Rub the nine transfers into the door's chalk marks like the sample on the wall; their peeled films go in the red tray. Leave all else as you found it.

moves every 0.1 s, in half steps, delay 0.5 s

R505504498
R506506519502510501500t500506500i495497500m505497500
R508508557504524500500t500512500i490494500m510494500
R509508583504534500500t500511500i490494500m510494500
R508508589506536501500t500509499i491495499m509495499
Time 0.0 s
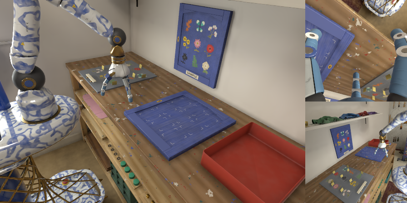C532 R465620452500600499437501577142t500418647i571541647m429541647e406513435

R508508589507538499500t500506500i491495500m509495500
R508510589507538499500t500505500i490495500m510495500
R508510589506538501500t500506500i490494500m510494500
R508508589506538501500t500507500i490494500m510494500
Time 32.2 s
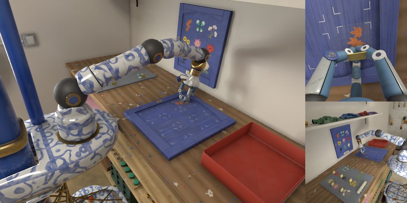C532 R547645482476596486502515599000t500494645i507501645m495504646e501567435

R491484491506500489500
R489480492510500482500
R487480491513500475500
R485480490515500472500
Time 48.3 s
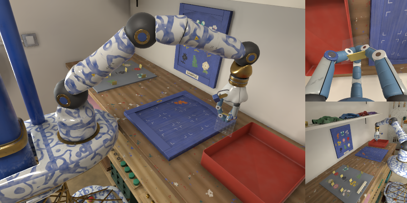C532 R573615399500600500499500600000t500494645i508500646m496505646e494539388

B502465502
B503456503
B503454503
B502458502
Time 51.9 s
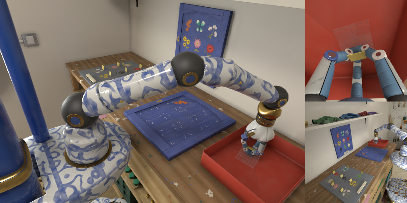C532 R600646388500600500499500600000t500494645i508500645m496506646e524559377

Rt500499500i499500500m501500500
Ri501500500m499500500
Rt500499500i501501500m499500500
Rt500499499i501501499m498500499
Rt500498499i501501499m498501499
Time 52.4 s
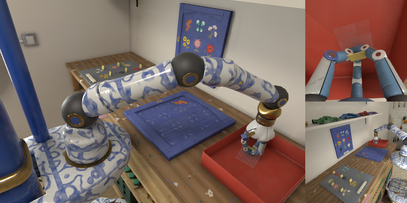C532 R601646389500600500499500600000t500494645i508500645m496506646e524559377

Rt500491500i506506500m490504499
Rt500488501i508508501m487505500
Ri508508501m489503500
Rt500495501
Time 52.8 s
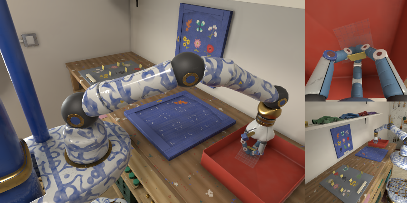C532 R601646389500600500499500600003t500491646i510501646m494507647e524559377

Rt500498501
Ri501502500
R500496500
R500488500
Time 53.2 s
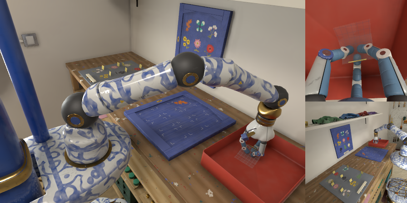C532 R601646389500600500499500600020t500482646i516507646m485511646e524559377

R500462500
R500428500
R498402499
R498392499
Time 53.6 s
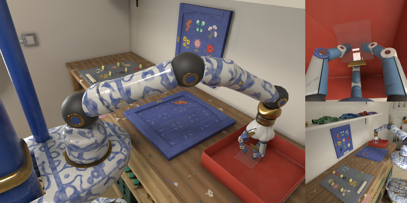C532 R600646389500600500499500600028t500478647i519510646m481511646e524559377

R500414500
R500458500
hold
hold
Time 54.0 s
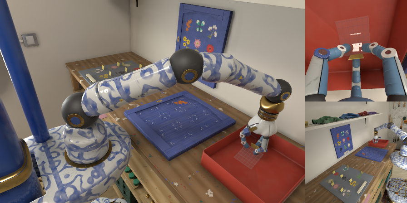C532 R601635389500600500500500600028t500478647i519511646m481511646e521554377

hold
hold
hold
hold
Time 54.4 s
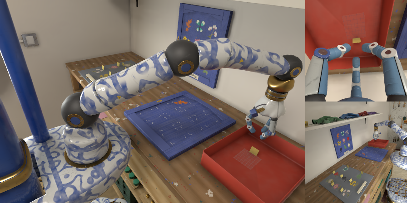C532 R601620389500600500500500600028t500478647i519511646m481511646e520552377

hold
R482504524501516498500t500501500i499500500
R467502548501530498500t500507497i493496497m507496497
R460500560502538496500t500502500i499499501m501499501
R463502559502538496500t500504498i495497498m505497498
R461502559502538496500t500509496i488493494m511493494
R460500560501538498500t500498501i501501501m499501501
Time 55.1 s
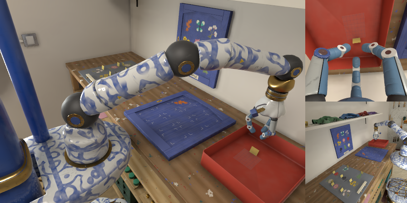C532 R600621389500600500501500600028t500478647i519511646m481511646e519550378

R461502559501538498500
R463502559502538496500
R463502559502538496500
R461502559502538496500
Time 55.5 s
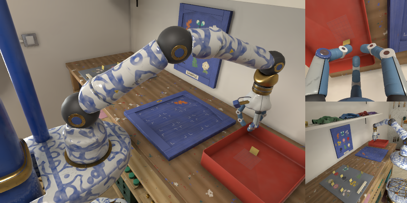C532 R593621401503600500527499596019t500483645i515509645m485509645e512541384

R461502559501538498500m499500500
R461502559501538498500
R463502559502538496500
R463502559500538496500
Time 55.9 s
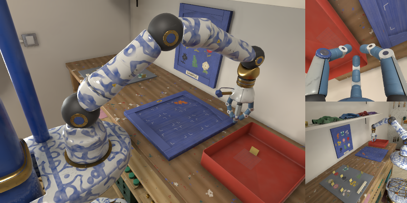C532 R585621413507600500552497585022t500480646i516510647m484510646e506536390

R461502559499538497500
R463502559502538496500
R462502557502538496500
R461502559502538496500
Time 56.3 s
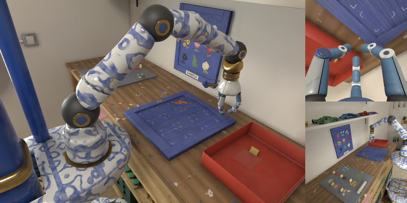C532 R577621426509600498574495567024t500480647i517510647m483510646e500532397

R461504559501538498500
R463504559501538498500
R463502559502538496500
R463502559502538496500
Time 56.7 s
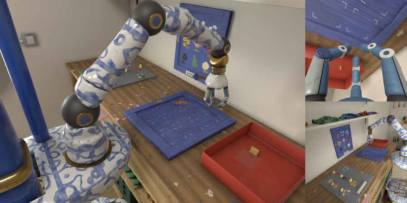C532 R569621438511599496589491545024t500480647i517510647m483510646e495531405

R462502557502538496500
R461504559500538496500
R463502559500538496500
R463502559501538498500
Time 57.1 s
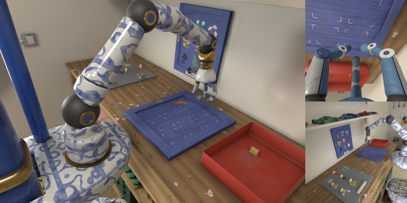C532 R562621450512599494598489519024t500480647i517510647m483510646e490532412

R464502558502538496500
R461504559502538496500
R461502559502538496500
R464504558501538498500
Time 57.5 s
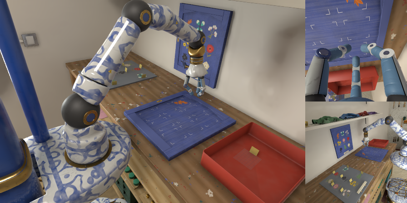C532 R553621464514599490598485488024t500480647i517510647m483510646e486534420

R464504558500538496500
R463504559500538496500
R463502559502538496500
R464502558502538496500
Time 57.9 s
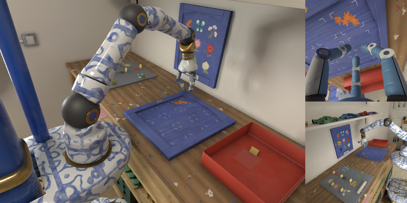C532 R546621475514598488592483464024t500480647i517510647m483510646e482538428

R464504558502538496500
R464504558502538496500
R465502556501538498500
R466502554501536498500
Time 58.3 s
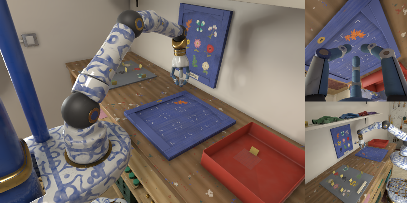C532 R538621487513598485578480440024t500480647i517510647m483510646e479545436

R479504534501524498500
hold
hold
hold
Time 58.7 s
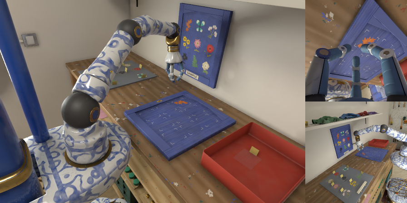C532 R531621499511598483558479421024t500480647i517510647m483510646e479556444

hold
hold
R499500497
hold
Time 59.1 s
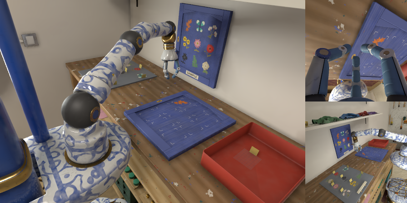C532 R527621505510598481546479414024t500480647i517510647m483510646e479562447

hold
R501502498
hold
hold
B500502500
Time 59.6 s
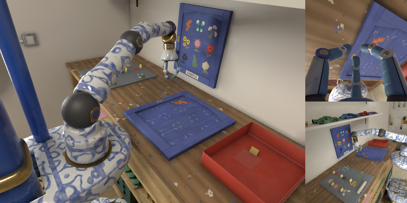C532 R527621505510598482546479414024t500480647i517510647m483510646e479562447

B500507500
B500514500
B500522500
B500529500
B500536500
B500541500
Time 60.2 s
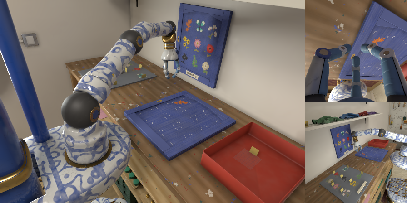C532 R527621505510598482546479414024t500480647i517510647m483510646e479562448

B500546499
B500548499
R496490466 B499549499
R490510485497500501500 B500551501
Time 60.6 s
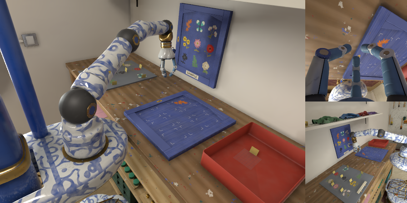C532 R520622517510598481546479414024t500480647i517510647m483510646e472561457

R492510473 B500552501
B500550500
R494518474 B500546500
B500542500
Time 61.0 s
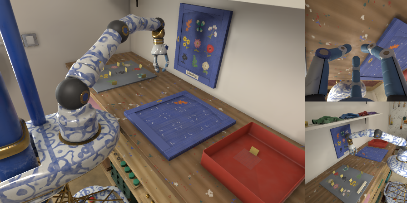C532 R509620533510598483546480414024t500480647i517510647m483510646e459553469

R502516480 B499536501
R529524514 B499530501
R527524513 B501524499
R505500503 B501517499
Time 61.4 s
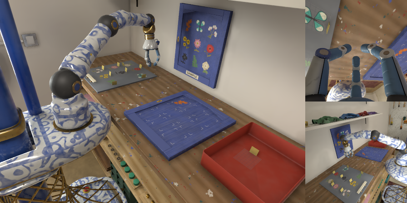C532 R496619549511598482546479414024t500480647i517510647m483510646e446553486

R505500503 B500509500
R511504506
hold
R503500504
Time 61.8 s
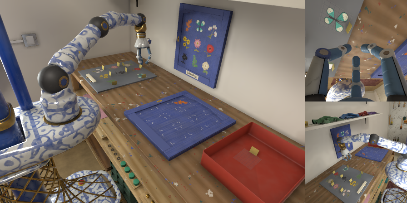C532 R487621557510598480546478414024t500480647i517510647m483510646e443560498

hold
hold
hold
R509532491
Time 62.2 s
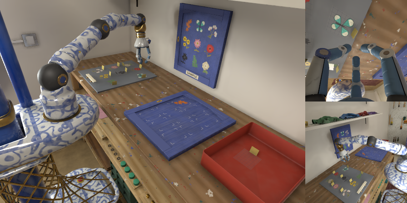C532 R486621560510598481546478414024t500480647i517510647m483510646e443562500

R515562485
R517576482500502500500
R516572484
R514566487
